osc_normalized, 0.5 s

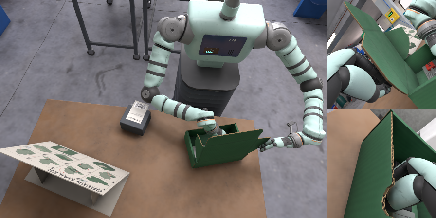R 413 28 14, -1 -5 -100, 22 97 -5, 0, tips 12 42 99, 21 38 104, 3 38 104. L 500 191 140, 11 -60 -79, -32 74 -60, 0, tips 10 -36 103, 19 -40 105, 3 -42 106. Base. Camera 867 -256 1023, -52 1 -86, -5 100 4

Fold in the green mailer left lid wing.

[0.001, 0.002, 0.000, 0.000, 0.000, 0.000, 1.00, 0.000, 0.000, 0.000, 0.000, 0.000, 0.000, 0.000, 0.000, 0.000, -0.227, -0.212, -0.004, 0.038, -0.142, 0.381, 1.00, 0.000, 0.000, 0.000, -0.009, 0.006, -0.002, 0.000, 0.000, 0.000, 0.000, 0.000, 0.000]
